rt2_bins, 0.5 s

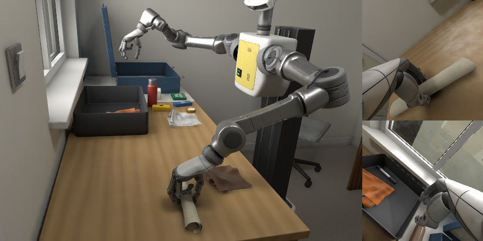R 661 -293 283, 0 -1 -100, 99 10 0, 39, tips 14 23 134, 26 78 135, 7 78 135, -11 43 71. L 586 638 23, 4 0 -100, -100 2 -4, 30, tips 14 -22 135, 26 -68 136, 7 -69 136, -10 -43 71. Base. Camera 794 1342 551, -24 -90 -36, -97 24 5

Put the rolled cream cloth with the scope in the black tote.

0 128 128 128 128 128 128 159 128 128 128 128 128 128 128 128 128 128 128 128 128 128 128 128 128 128 221 131 102 120 126 140 124 127 136 123 128 128 124 128 128 128
